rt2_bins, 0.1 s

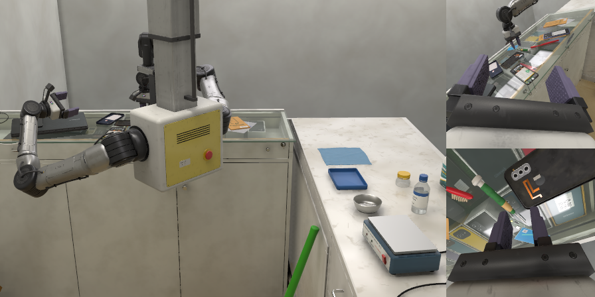R 645 -327 59, 0 0 -100, 91 41 0, 31. L 559 129 214, 0 -100 0, -87 0 -50, 90. Base. Camera -1476 1177 866, 67 -64 -36, -69 -72 -1

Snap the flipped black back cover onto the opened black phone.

0 131 134 130 128 128 90 63 128 128 128 128 128 128 10 128 128 128
